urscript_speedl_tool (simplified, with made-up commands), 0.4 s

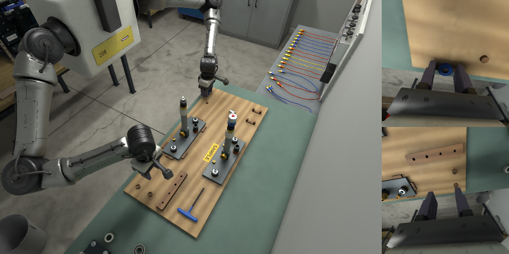R -150 705 391, 0 100 1, -52 1 -86, 40. L 77 838 946, 0 100 0, -52 0 -85, 41. Base. Camera 865, -1 77 64, 100 1 0

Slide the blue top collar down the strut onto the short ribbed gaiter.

right: speedl(in_tool([0.000, 0.000, 0.000, 0.00, 0.00, 0.00]), a=5)
right: rq_move(146)
left: speedl(in_tool([0.000, 0.000, 0.001, 0.00, 0.00, 0.00]), a=5)
left: rq_move(207)
set_base([0.000, 0.000, 0.000])
